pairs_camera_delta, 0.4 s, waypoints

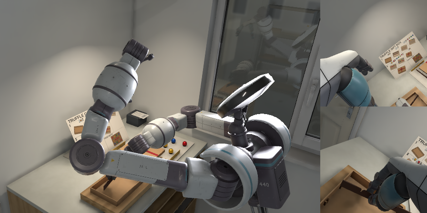R -246 358 1569, -14 90 42, -90 -29 33, 0, tips 21 49 153, 34 65 155, 8 68 154. L -190 -56 1367, -7 91 42, 77 32 -55, 119, tips 21 14 152, 30 -130 154, 6 -130 154. Base. Camera 1971, 7 -90 -42

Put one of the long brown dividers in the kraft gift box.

R: position x=-1 y=+2 z=-2 rotation rx=-0.2 ry=-0.1 rz=+0.3 thumb thumb_x=+2 thumb_y=+13 thumb_z=-4 index index_x=-2 index_y=-6 index_z=-2 middle middle_x=+0 middle_y=-6 middle_z=-3 | L: position x=+1 y=+0 z=+1 | base forward=+0 left=+0 turn_left=+0.0
